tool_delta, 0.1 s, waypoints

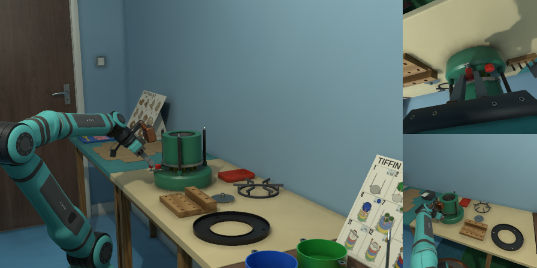R -219 501 1917, 60 76 24, -36 0 93, 19. Camera 614, 0 20 98, 100 2 0

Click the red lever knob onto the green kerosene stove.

R507500509500502500481
